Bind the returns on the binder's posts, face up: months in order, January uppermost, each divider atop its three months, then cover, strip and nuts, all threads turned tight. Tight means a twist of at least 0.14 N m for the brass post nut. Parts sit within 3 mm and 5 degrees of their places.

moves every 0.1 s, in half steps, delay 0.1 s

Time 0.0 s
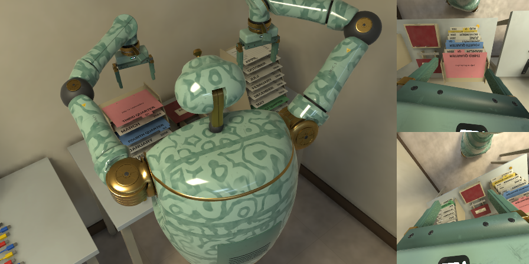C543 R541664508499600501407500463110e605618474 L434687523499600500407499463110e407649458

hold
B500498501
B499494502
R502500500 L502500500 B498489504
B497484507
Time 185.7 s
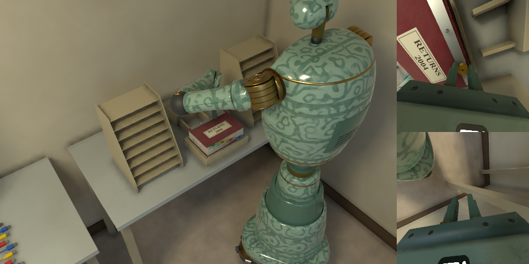C543 R635862591469585543450447569022e667749592 L503782581500600500505500600022e474709517

L500498498502606500500
L499498496500606500500
L499498496500604500500
L499498496500604500500
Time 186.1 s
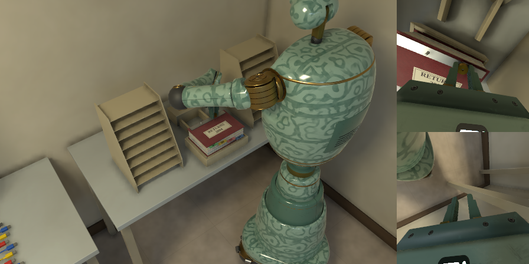C543 R635862591469585543450447569022e667749592 L503782581500600500573500568022e473704520

L499498496500604500500
L499498494500604500500
L497498494500606500500
L497498494500606500500
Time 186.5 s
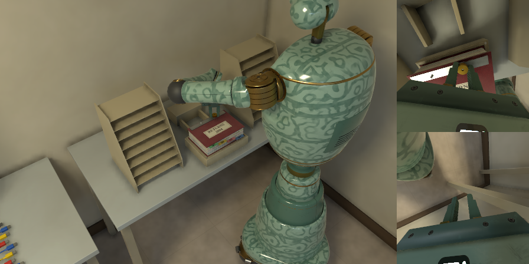C543 R635862591469585543450447569022e667749592 L504782581500600500600500499022e473699522

L497498494500604500500
L495498495500604500500
L495498495500604500500e501470514
L495498495500606500500
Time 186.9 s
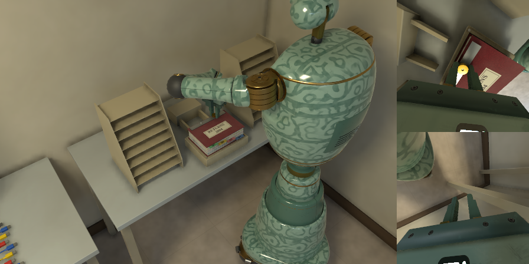C543 R635862591469585543450447569022e667749592 L504782581500600501571500430022e473694524

L493498495500606502500
L493498495500604502500
L493498497500604502500
L493498497500602502500
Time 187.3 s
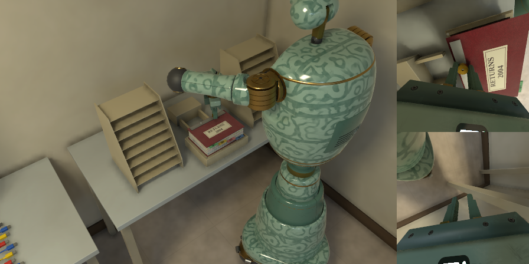C543 R635862591469585543450447569022e667749592 L504782581501600501513501401022e473689527

L493498497500588502500
L493498497500572502500
L494498499500564502500
L494498499500562502500
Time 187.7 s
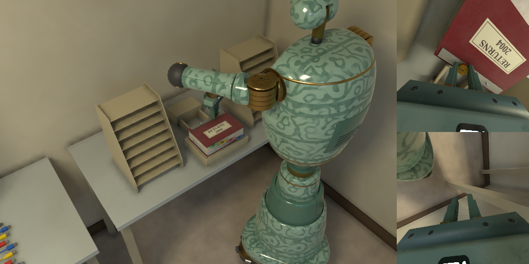C543 R635862591469585543450447569022e667749592 L504782581501600500446500416022e474686529

L494498499500562502500
L494498499500560502500
L494498499500548502500
L500500498500480500500
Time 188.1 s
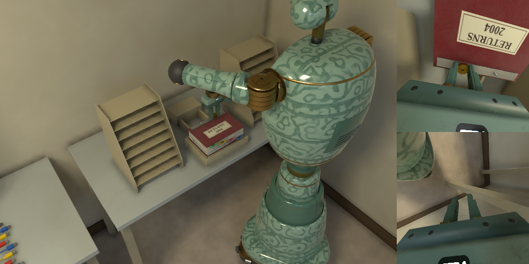C543 R635862591469585543450447569022e667749592 L504782581501600500416500446023e475683531

hold
hold
hold
hold
L500500498500498500514
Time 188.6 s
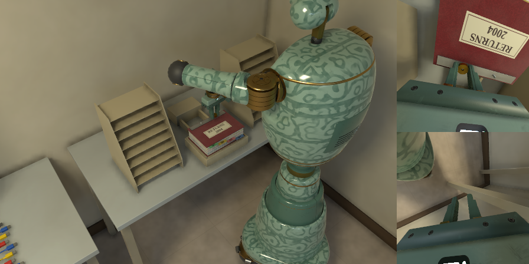C543 R635862591469585543450447569022e667749592 L504782581501600500423501436022e475684531

hold
hold
L500498500500498500500
L502498500500478500500
